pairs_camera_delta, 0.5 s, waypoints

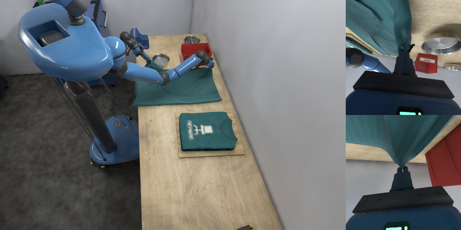R 315 -396 1564, 53 11 84, -59 -67 45, 3. L -191 -431 1492, 66 56 50, 12 -74 66, 3. Base. Camera 1991, 3 -58 -81

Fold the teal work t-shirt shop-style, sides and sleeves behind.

R: position x=+4 y=+19 z=-32 rotation rx=-0.8 ry=+0.6 rz=+2.7 grip=+1 | L: position x=+8 y=+34 z=-47 rotation rx=-5.3 ry=-1.2 rz=-4.3 grip=+3 | base forward=+0 left=+0 turn_left=+0.0
